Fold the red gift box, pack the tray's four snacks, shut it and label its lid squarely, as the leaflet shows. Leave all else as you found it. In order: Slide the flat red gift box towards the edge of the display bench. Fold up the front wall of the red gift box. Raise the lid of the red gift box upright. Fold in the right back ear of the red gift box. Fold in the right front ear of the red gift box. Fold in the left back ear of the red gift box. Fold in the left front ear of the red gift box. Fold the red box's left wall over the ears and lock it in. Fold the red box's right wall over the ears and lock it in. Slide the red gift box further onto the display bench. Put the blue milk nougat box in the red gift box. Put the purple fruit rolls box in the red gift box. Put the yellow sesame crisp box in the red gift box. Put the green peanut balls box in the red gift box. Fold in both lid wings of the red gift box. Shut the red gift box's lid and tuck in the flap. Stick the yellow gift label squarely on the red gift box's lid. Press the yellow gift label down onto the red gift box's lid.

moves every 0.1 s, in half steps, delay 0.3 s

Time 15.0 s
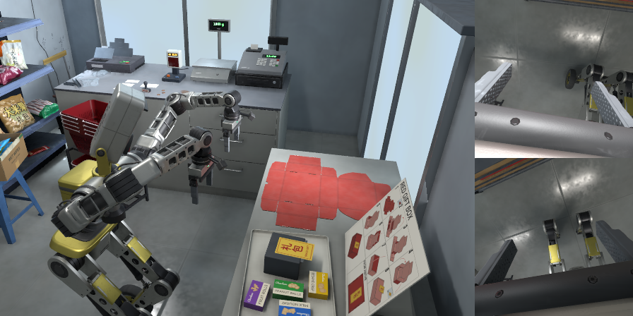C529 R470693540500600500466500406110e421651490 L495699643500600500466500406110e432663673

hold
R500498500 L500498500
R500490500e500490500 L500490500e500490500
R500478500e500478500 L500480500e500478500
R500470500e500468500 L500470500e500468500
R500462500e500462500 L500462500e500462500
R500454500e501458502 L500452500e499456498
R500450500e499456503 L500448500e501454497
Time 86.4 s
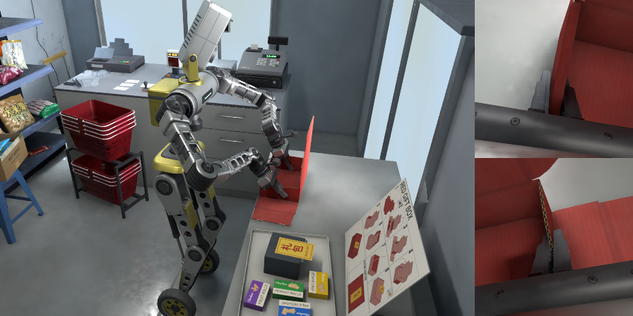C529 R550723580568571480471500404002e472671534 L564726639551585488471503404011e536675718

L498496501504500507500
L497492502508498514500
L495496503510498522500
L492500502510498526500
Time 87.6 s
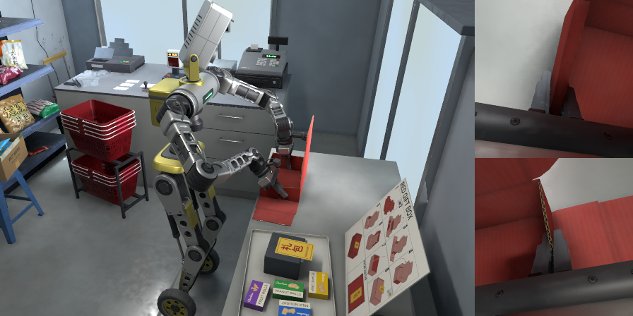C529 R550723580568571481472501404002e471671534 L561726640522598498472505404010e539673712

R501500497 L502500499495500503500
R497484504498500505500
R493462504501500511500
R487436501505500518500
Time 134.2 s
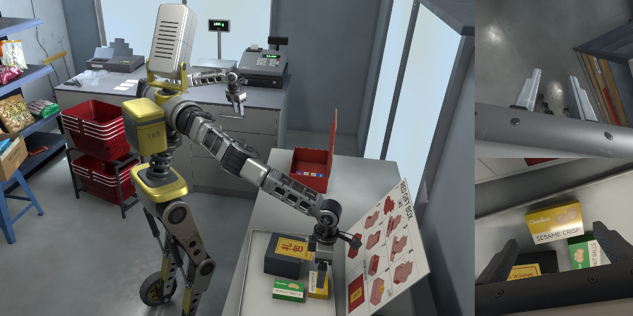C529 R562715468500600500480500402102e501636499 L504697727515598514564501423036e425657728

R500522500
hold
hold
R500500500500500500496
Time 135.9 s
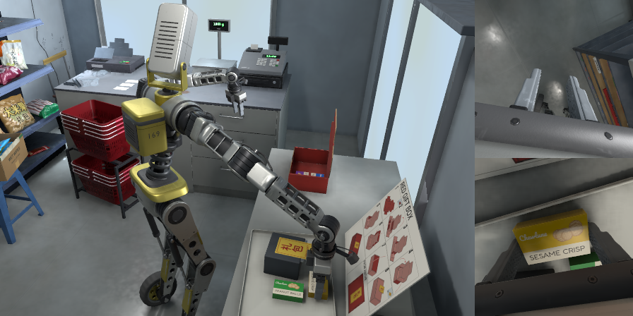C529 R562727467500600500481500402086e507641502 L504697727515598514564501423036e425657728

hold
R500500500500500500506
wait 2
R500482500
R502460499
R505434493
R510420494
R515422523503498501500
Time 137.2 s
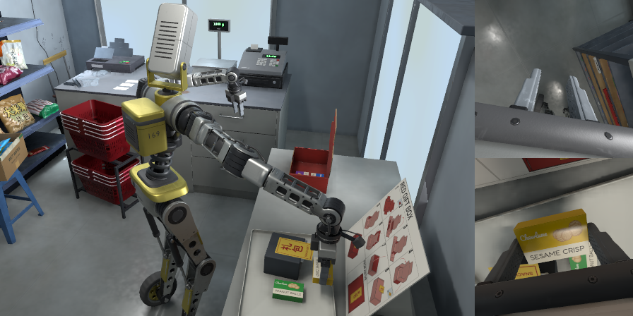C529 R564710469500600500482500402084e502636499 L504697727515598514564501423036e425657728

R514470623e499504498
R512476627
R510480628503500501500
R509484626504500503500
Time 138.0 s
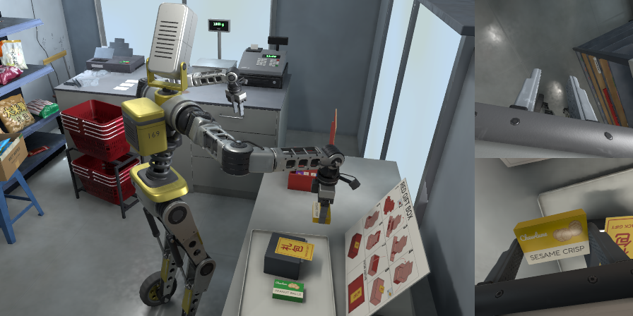C529 R570694519499600505484505401084e501635499 L504697727515598514564501423036e425657728

R507494627
R507494627
R507496627
R507498627
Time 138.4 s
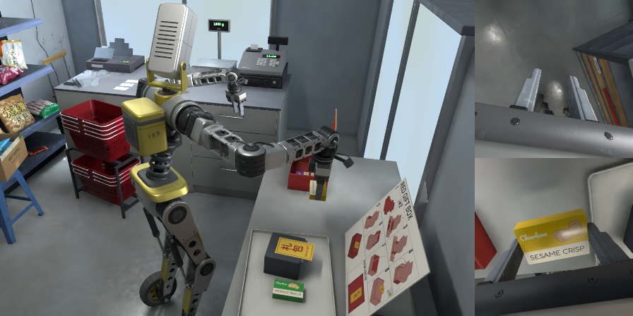C529 R572692547498600506484506402084e512639505 L504697727515598514564501423036e425657728

R507500627
R505502628499502498500e559516588
R505504628
R506506625
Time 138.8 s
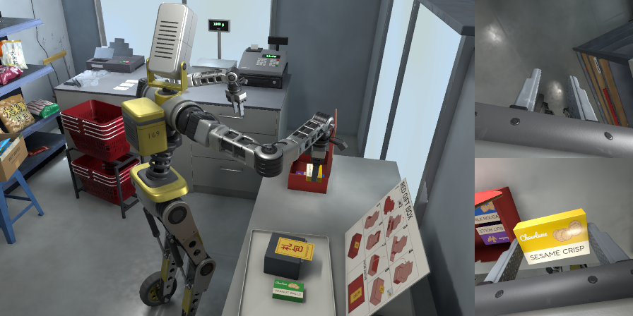C529 R573691575498600506483506402084e526647519 L504697727515598514564501423036e425657728

R506512625497500499500
R504516626497502499500
R504522626497502499500
R507534618496502497500
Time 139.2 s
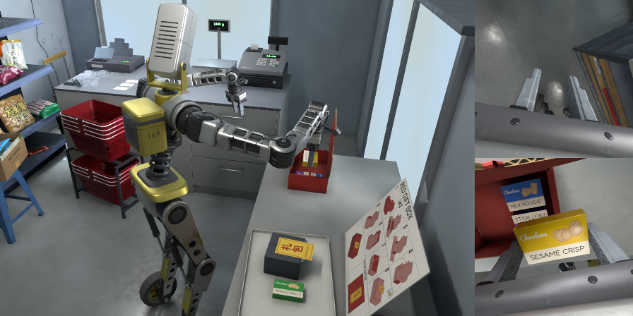C529 R574692603498600505482505402084e538651540 L504697727515598514564501423036e425657728

R507544606495504496500
R505542578
R504530548499502498500
R504518519
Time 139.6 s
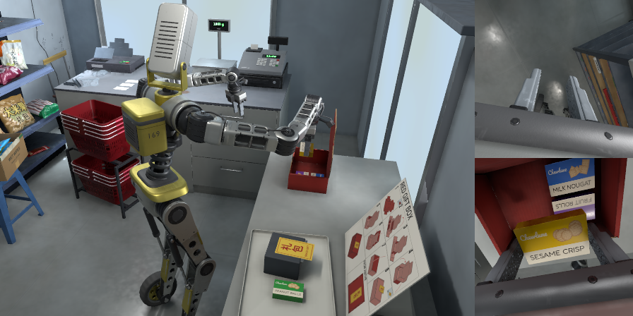C529 R575697631499600502481502402084e542653567 L504697727515598514564501423036e425657728

R500506504
R500500500500500500500
hold
hold
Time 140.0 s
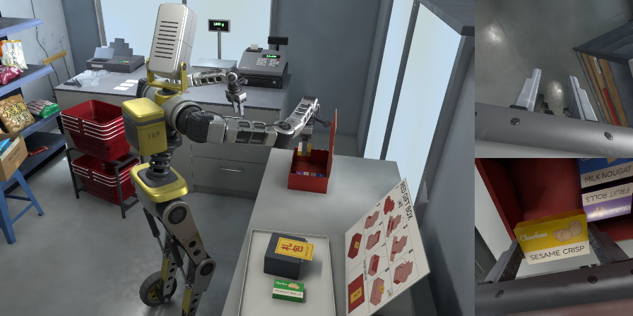C529 R576704643500600500479500402084e541655580 L504697727515598514564501423036e425657728

R500522500
R500548500e498512501
R500572500e495524503
R500580500
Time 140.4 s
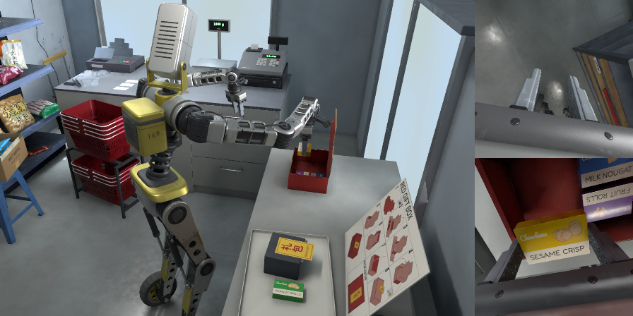C529 R576704643500600500479500402084e541655580 L504697727515598514564501423036e425657728

R499572498
R501552497
R500534500
R498520501500500500510
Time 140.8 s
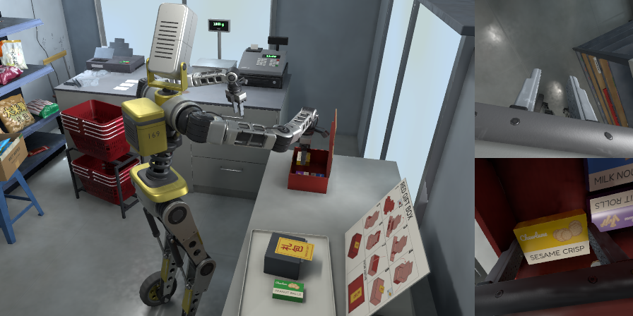C529 R576718643500600500479500402084e539660581 L504697727515598514564501423036e425657728

R500510500500500500509
hold
hold
hold
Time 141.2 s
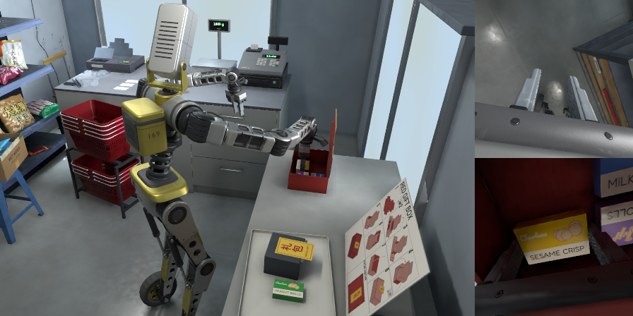C529 R576727643500600500479500402086e538664582 L504697727515598514564501423036e425657728

hold
R500478500
R500452500
R499420498
R498398492500504500500
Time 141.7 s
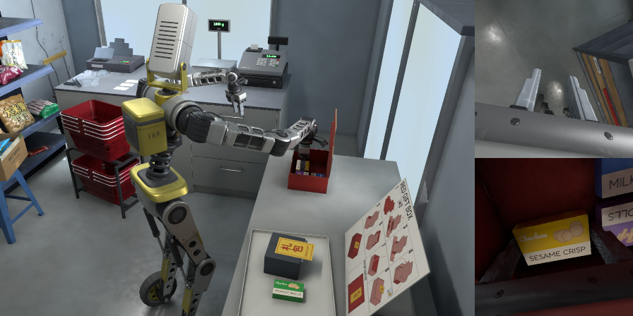C529 R576727643500600500479500402093e538664582 L504697727515598514564501423036e425657728

R493398463503520496500e517458440
R488416429506534494500
R482442398504544495500
R476462380501548497503
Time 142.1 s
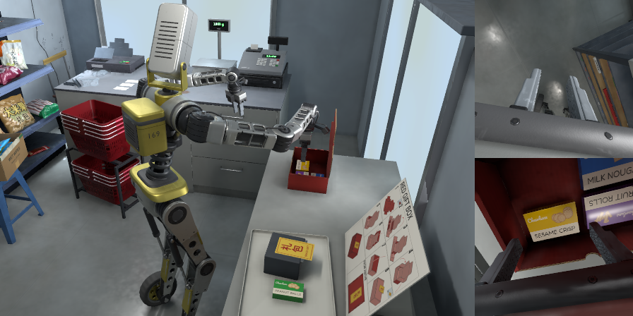C529 R576708641501600501476501403093e540658579 L504697727515598514564501423036e425657728

R472474373499548498500
R471480372500544500503
R470486370498540501500
R472490369497536502500
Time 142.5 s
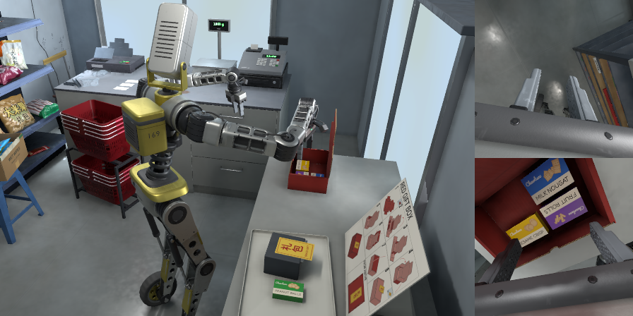C529 R571696618506600502446505416096e541654555 L504697727515598514564501423036e425657728

R472492369497534502500
R470494370497532502500
R470496370497530502500
R473498371497526502503
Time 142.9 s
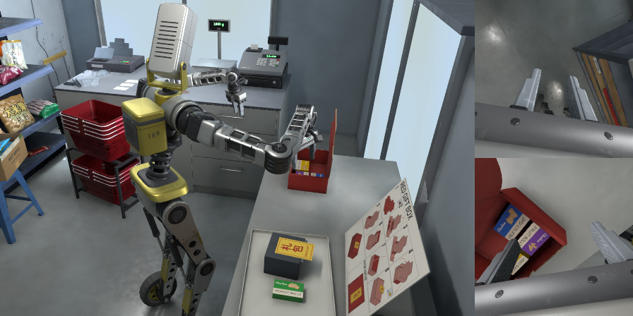C529 R566692590506600499424505435098e533651529 L504697727515598514564501423036e425657728

R473498371497524502500
R470500370495524503500e407452440
R470502370495522503500e406458452
R473504371497520502500e408462462
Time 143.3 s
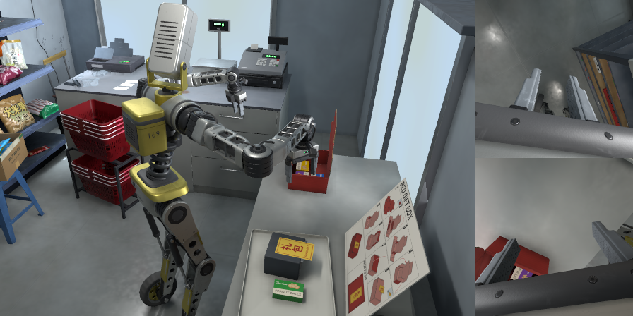C529 R559692561505600496412503453101e516641508 L504697727515598514564501423036e425657728

R473506371496520500500e414464473
R471508372496520500500e421470482
R471510372496518500500e431478488
R473512371496518500500
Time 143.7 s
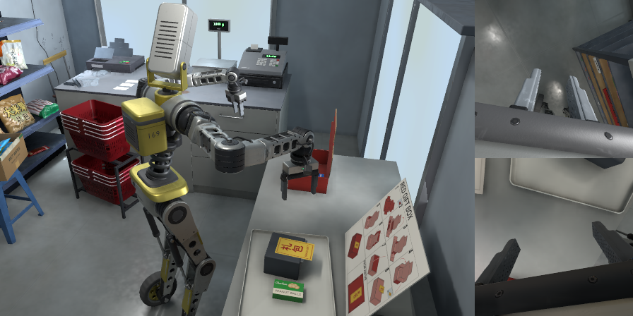C529 R553692533503600493405501468101e495631497 L504697727515598514564501423036e425657728

R474514372496520500500
R472518373494520501500
R472524373494522501500
R475530374493526499500
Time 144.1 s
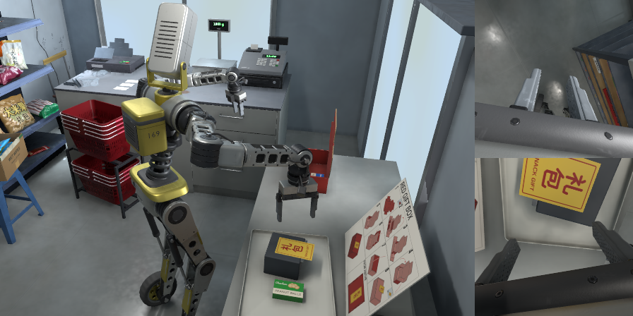C529 R547695504502599489402500482101e479626494 L504697727515598514564501423036e425656728

R477540382490530499500
R481548396488534500500
R488542426491530500500
R494530457493520499500e515518498
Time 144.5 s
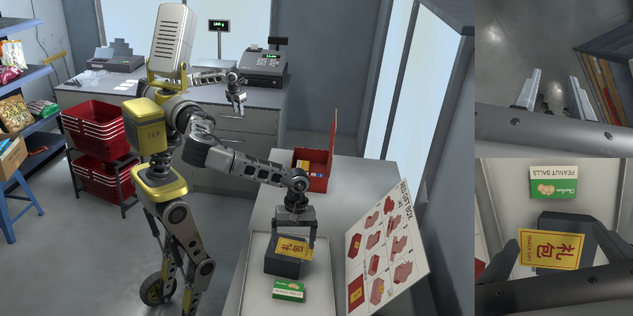C529 R541701476499599485400499501101e474625493 L504697727515598514564501423036e425657728

R499516482495510498500
hold
hold
hold
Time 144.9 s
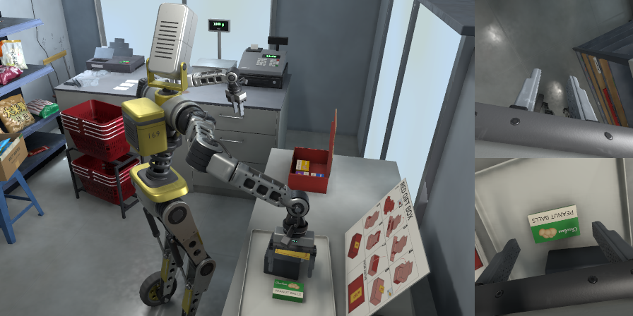C529 R539709462496598480402500520101e477628493 L504697727515598514564501423036e425657728

R500524500
R500546500500498500500
R503560501
R501564502
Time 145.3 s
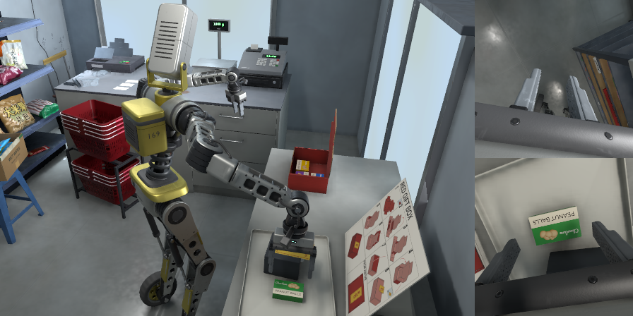C529 R539709462496598479402500520101e477629493 L504697727515598514564501423036e425657728

R500556500
R500542500
R500522500
R500506500
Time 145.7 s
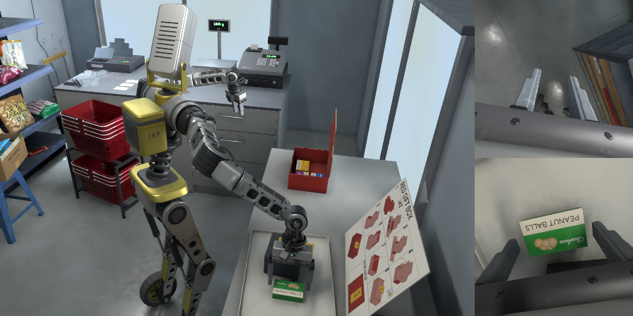C529 R539723462496598479402500520101e481633493 L504697727515598514564501423036e425657728

hold
R501500502500498500496
hold
hold
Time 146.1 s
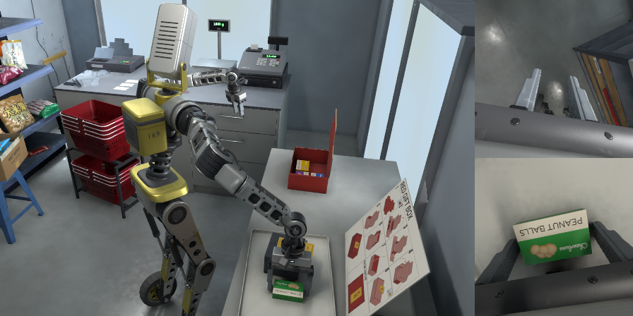C529 R539727462496598479402500520101e484634493 L504697727515598514564501423036e425657728

R499500498500500500496
hold
R500500500500500500496
hold
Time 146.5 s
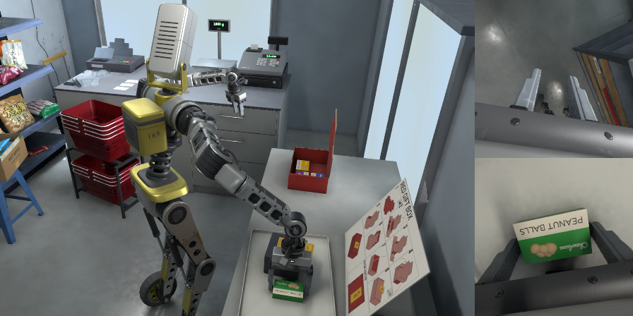C529 R539727462496598479402500519092e484634493 L504697727515598514564501423036e425657728

R500500500500500500496
R500500500
hold
R500500500500500500496
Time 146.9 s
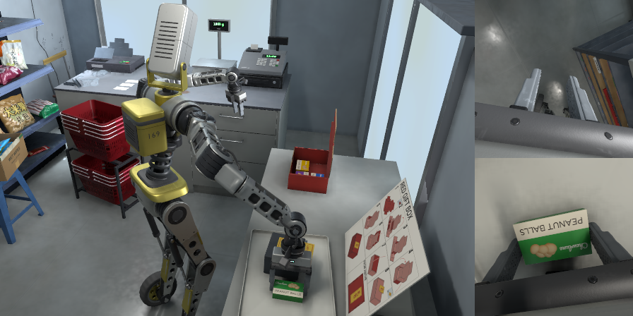C529 R539727462496598479402500519087e484634493 L504697727515598514564501423036e425657728

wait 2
R500478500
R501452502502500499500
R499420507505500497500
R501398518509496495500
R506396547517488490500e442478498
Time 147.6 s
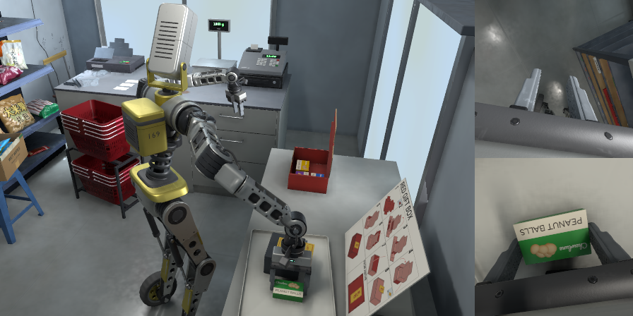C529 R539725462496598479402500519086e483634493 L504697727515598514564501423036e425657728

R513410580523482487500
R519432604519476485500
R526450619514472485500
R528462627509472488500
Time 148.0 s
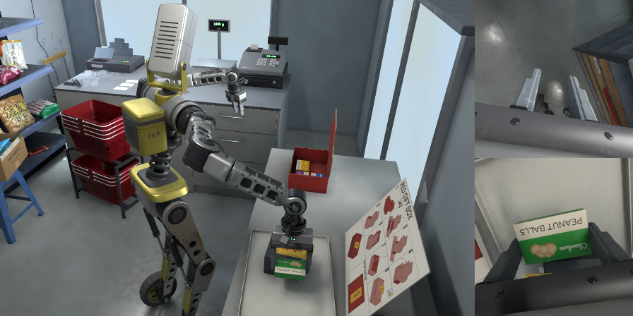C529 R540705467502599486401504515086e473628493 L504697727515598514564501423036e425657728

R530472627506474490500
R532478626504474491500
R531482629503472489500e531510498
R531484629501472490500e543514499
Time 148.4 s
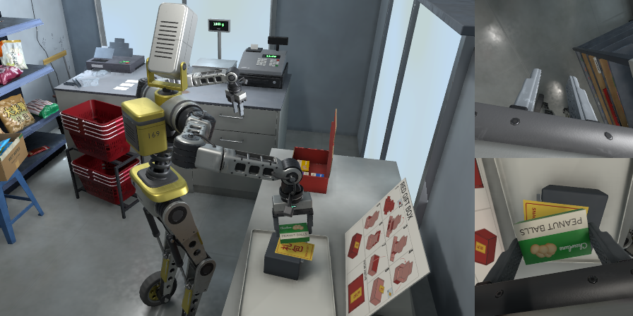C529 R544693492513599498401513496086e466626493 L504697727515598514564501423036e425657728

R532486626500474491500e561514502
R534490625498474492500
R535492627498474492500
R535496627497474495500
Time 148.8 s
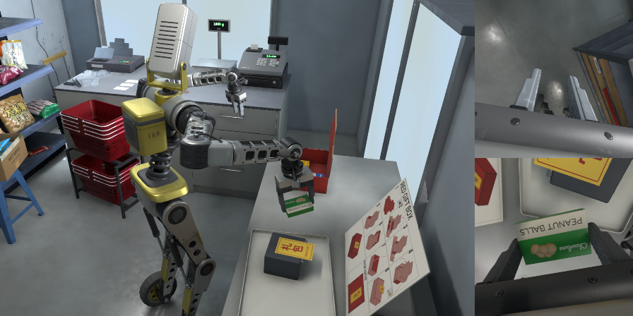C529 R551688520521598503405521476086e473627493 L504697727515598514564501423036e425657728

R535498627497474495500
R535500627496474493500
R537502626494474494500
R539504627494474497500
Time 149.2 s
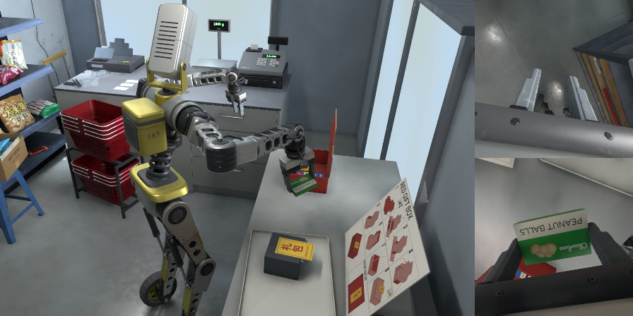C529 R558686548525597505413524457086e492631496 L504697727515598514564501423036e425657728

R538506628494474497500e605556592
R538508628493472495500e592542602
R539512627492470498500
R541516626490470499500
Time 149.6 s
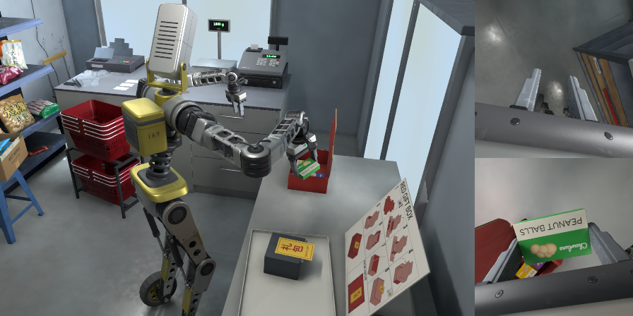C529 R566687576527596506424525440086e517642510 L504697727515598514564501423036e425657728

R542522623488468500500
R544528620487466501500
R547534616485464502500
R548544606484460504500
